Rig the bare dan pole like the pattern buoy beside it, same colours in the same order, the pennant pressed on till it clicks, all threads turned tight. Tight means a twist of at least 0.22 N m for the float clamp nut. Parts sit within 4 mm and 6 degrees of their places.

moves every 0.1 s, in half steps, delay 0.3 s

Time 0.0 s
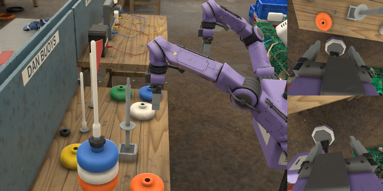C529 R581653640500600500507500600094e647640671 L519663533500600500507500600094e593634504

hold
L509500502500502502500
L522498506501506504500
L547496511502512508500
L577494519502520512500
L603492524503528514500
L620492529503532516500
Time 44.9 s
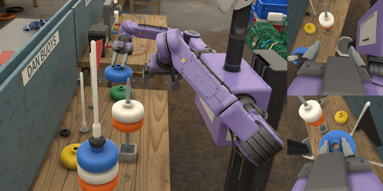C529 R476667628485567427402500520042e566649678 L520621499494578562600500509094e577623419

R541404410498474500500
R541408408498472500500
R538412405500472500500
R533424402500474500500
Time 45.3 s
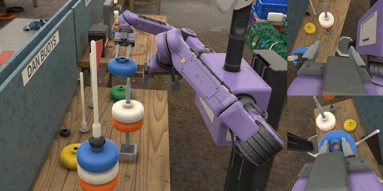C529 R483652614495567426400500506042e559646677 L520621499494578562600500509094e577623419

R526438397500476500500
R520458394498478500500
R513474393498480498500
R507488393498482500500e437478458
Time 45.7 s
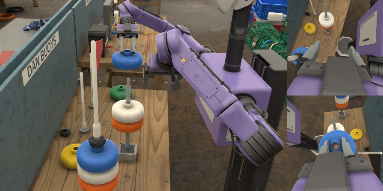C529 R489637598507568427401500490042e548640672 L520621499494578562600500509094e577623419

R501498394500484500500
R501502400500486500500
R499504413500488500500
R499502435498492500500
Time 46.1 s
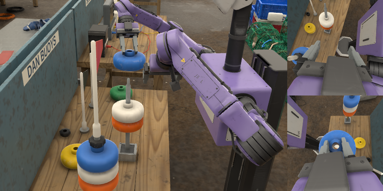C529 R491633579517567428403500477042e537635665 L520621499494578562600500509094e577623419

R500504457
R500506480498498500500
R500512492
hold
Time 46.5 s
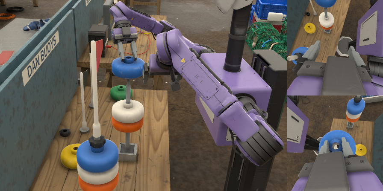C529 R491633563522567429405500470042e530632658 L520621499494578562600500509094e577623419

hold
hold
hold
R502504500504500501500
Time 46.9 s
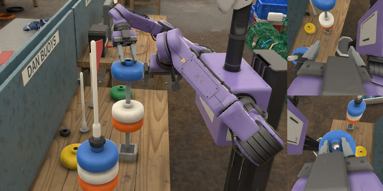C529 R491635562523567429405500470042e530633658 L520621499494578562600500509094e577623419

R504512497507500503500
R503526495507500503500
R504538497505500503500
R502550500
R500558500e504526511
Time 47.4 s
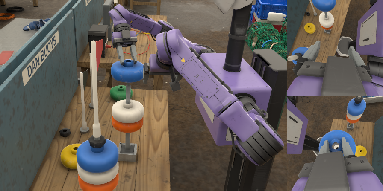C529 R491637561522569431405499470042e529632658 L520621499494578562600500509094e577623418

R500562500e504530511
R500564500
R500570500
R500578502
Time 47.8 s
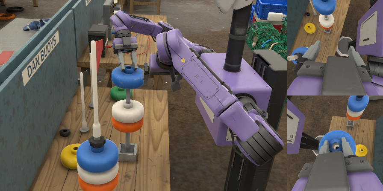C529 R491646561521570432405499470042e530636660 L520621499494578562600500509094e577623419

R500582502
R500580502
R500566502
R500550500
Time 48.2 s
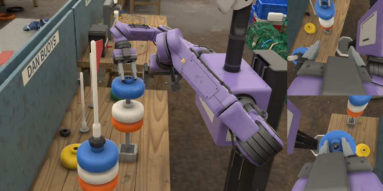C529 R491658561521570432405499469042e532641662 L520621499494578562600500509094e577623419

R500536500
R500526500
hold
hold
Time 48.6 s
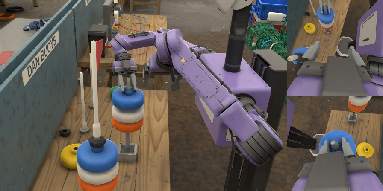C529 R491669561521570432405499470042e532644663 L520621499494578562600500509094e577623419

hold
hold
R500504500502500500528
R500502502
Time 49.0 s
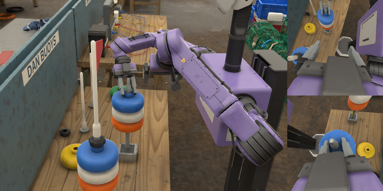C529 R491671562521570431405499470042e533644663 L520621499494578562600500509094e577623419

R496496511
R491486526
R480474551
R469462569502504500500e519498515
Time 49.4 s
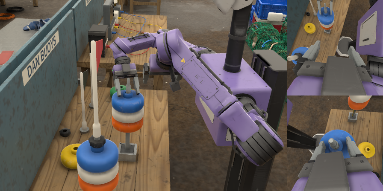C529 R491672562521570432405500470070e533644663 L520621499494578562600500509094e577623419

R449458571506514501500
R432460556511526502500
R407472535515544501500
R387486518519558502500
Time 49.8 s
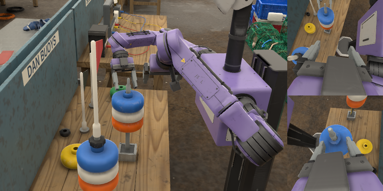C529 R486666572519571432404500472070e536644666 L520621499494578562600500509094e577623419

R376508510520570500500
R374528511522574500500e467484470
R380552512522578498500e465492468
R384570511520578496500
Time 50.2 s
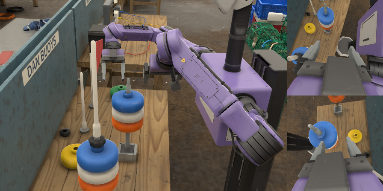C529 R465663578495579438400501508070e533640663 L520621499494578562600500509094e577623419

R390584510517580495500
R392592511517580493500
R394594511516580491500
R396594512514578489500e442502424
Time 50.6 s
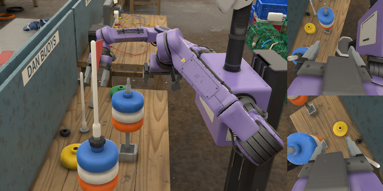C529 R448674580476585453412501547070e526638657 L520621499494578562600500509094e577623419

R398594512512578487500e439510410
R400594512509578486500e439520396
R404596511509580486500e441526379
R411596512507578486500e449540367
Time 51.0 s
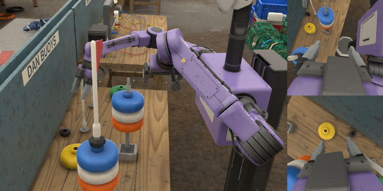C529 R429690582466591476443501582070e517638644 L520621499494578562600500509094e577623419

R431598514505572495500
R454596517501566504500
R482594522501556514500
R501590524502550518500
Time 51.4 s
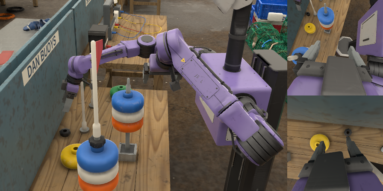C529 R414707584467594496487500599070e507644623 L519621499494578562600500509094e577623419

R518586527502542522500e503512524
R526582527505538524500e505508526
R528578527505534526500
R527570523507530523500
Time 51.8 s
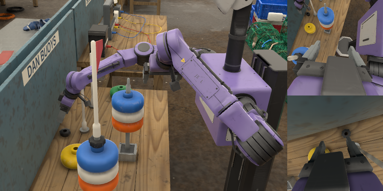C529 R412723589460591508519499598070e506648620 L520621499494578562600500509094e577623419

R522554520505524517500
R515536513504516511500
R507518507
R505508503500504502500
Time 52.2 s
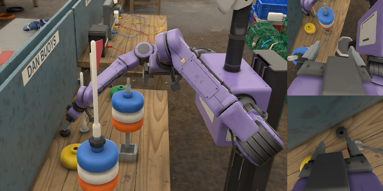C529 R417735593450584520537500593070e507649622 L520621499494578562600500509094e577623419

hold
R500500500
hold
hold
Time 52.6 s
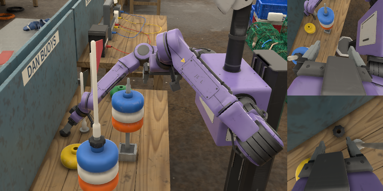C529 R418738594449583523541500591070e507650622 L520621499494578562600500509094e577623419

R493506507
R487514517
R479524527
R471530530
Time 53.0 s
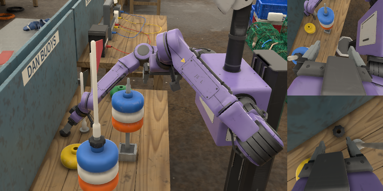C529 R418738594449583523541500591070e507650621 L520621499494578562600500509094e577623419

R470532533
R471534530
R476532525
R479530518
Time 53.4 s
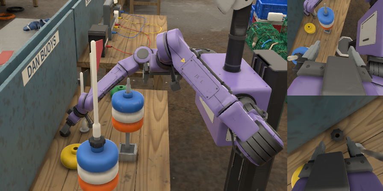C529 R413743600449583523541500591070e506655619 L520621499494578562600500509094e577623419

R482526512
R485526507
R489524506
R493522504
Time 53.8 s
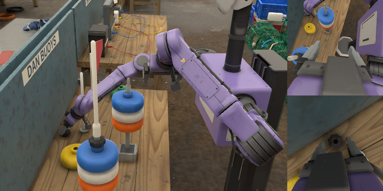C529 R409749603449583523541500591070e507662615 L520621499494578562600500509094e577623419

R495512503
R496506501
hold
hold
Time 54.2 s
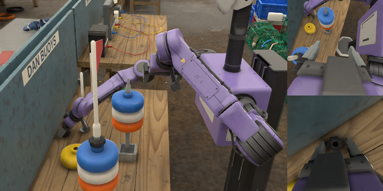C529 R408752604449583523541500591070e507668612 L520621499494578562600500509094e577623419

hold
R502500500500500500478
hold
hold
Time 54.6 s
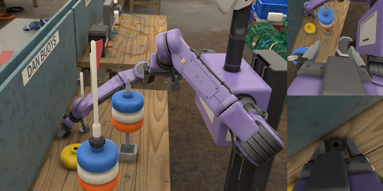C529 R407752604449583523541500591070e507668611 L520621499494578562600500509094e577623419

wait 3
R505488495500500500490
R514476489
R523460481e494448540
R530450478e497440545
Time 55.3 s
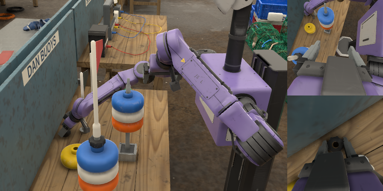C529 R408752604449583523541500591052e507667612 L520621499494578562600500509094e577623419

R533444473500498500500e498440543
R533442473500496500500
R533442471502490500500
R531442471502482500500
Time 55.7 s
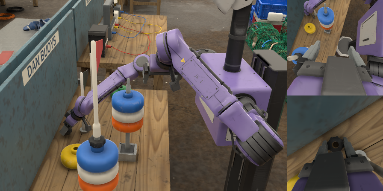C529 R411745601449583523541500591052e506657619 L520621499494578562600500509094e577623419

R529442470500470498500
R527442470500462498500
R531436473500456498500e524454560
R538428476500454500500e530460569
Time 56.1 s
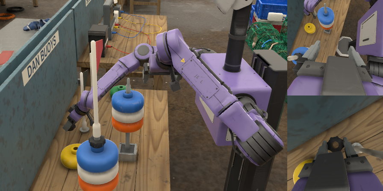C529 R417735595447582520534499594052e508647626 L520621499494578563600500509094e577623419

R547414478500454500500
R556404483500454500500
R565396487500456498500
R571392490500458498500
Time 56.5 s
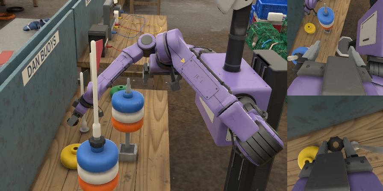C529 R423724591444583505508500600052e513639637 L519621499494578563600500509094e577623419

R574388493500458498500e566470577
R575386495500460500500e567480572
R575386497500460500500e566488566
R575386495500460500500e564488557
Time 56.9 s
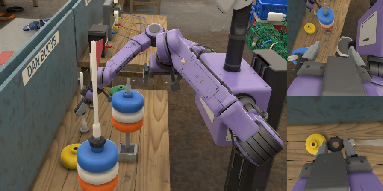C529 R436703588445583488479500598052e523631650 L520621499494578563600500509094e577623419

R576388493500460498500e561492549
R576388491500460498500e555496540
R575386487500458498500e547496531
R574386483502458498500e537492521
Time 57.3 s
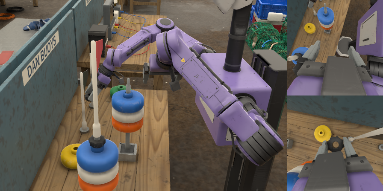C529 R448686587448582477458499591052e535629661 L520621499494578562600500509094e577623419

R572386473502458498500
R570390464500460498500
R564400453500464498500
R562416443500466500500
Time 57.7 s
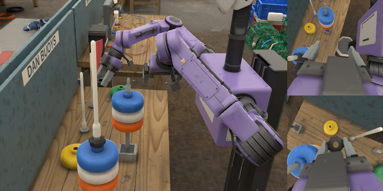C529 R463663584457583464435499576052e542628666 L520621499494578562600500509094e577623419

R569440435500468500500
R578462431500468500500
R581482437500472498500
R575494446500476498500
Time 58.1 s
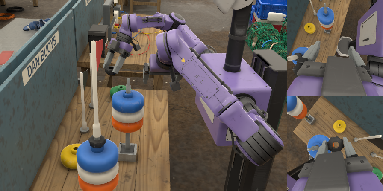C529 R472649577464583457422499563052e543622664 L520621499494578562600500509094e577623419

R557500460500484498500e495498497
R538502474498490500500
R520508488
R507512495
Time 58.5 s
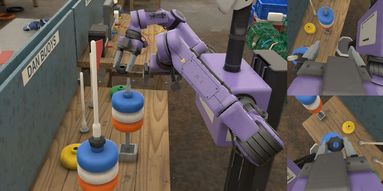C529 R486646566472583452413499549052e543620663 L520621499494578562600500509094e577623419

R502510500500498500500
hold
hold
hold
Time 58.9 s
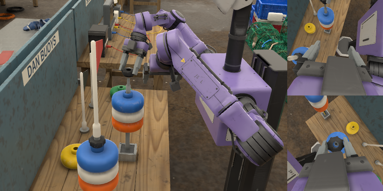C529 R490648563474583450411500546052e542621663 L520621499494578562600500509094e577623419

R500508498
R499518496
R499530494
R497538496
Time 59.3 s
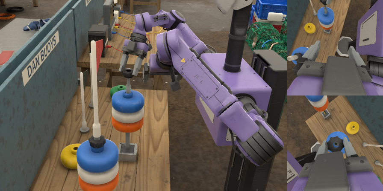C529 R490648563474583450411500546052e542621663 L520621499494578562600500509094e577623419

R500540500
R500538502
R500534502
R500532500
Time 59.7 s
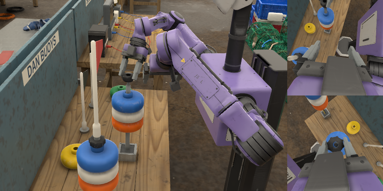C529 R489655563474583450411500546052e542622663 L520621499494578562600500509094e577623419

R500530500
R502528500
R500526500
R500522500
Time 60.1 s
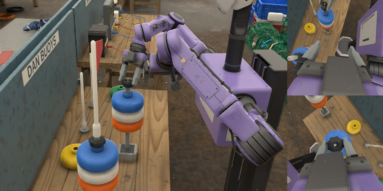C529 R489660563474583450411500546052e542624664 L520621499494578562600500509094e577623419

hold
R500506500
hold
hold
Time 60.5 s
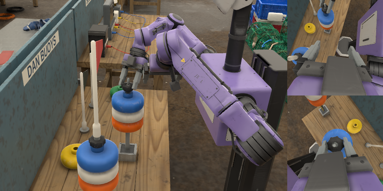C529 R489664563474583450411500546052e542625665 L520621499494578562600500509094e577623419

R498502500500520502500
R496502501500542502500
R494502501500566502500e501464484
R495502503500580500500
R493502504502592500500
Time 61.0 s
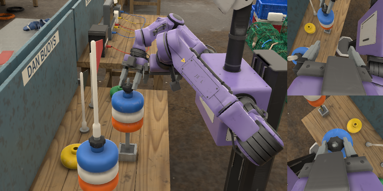C529 R489664563469583453416500555052e542624664 L520621499494578562600500509094e577623419

R495502505502598500500e494404428
R495502505502602502500
R497502507502602502500
R497502507502604500500e509392372
